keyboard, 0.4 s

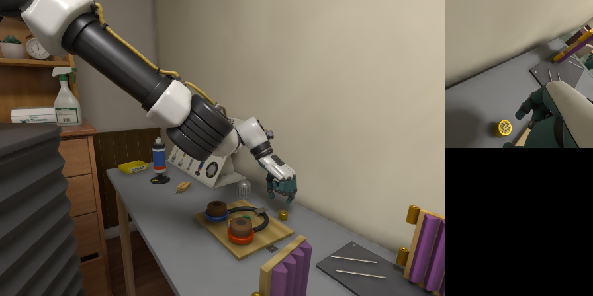R 184 333 673, 0 100 1, 82 0 -57, 22, tips 16 22 124, 15 73 126, 6 43 74, -10 40 66, -21 39 60. Base. Camera 402, 0 26 97, 100 -2 0

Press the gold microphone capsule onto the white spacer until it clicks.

> d8 f6 s5 e1
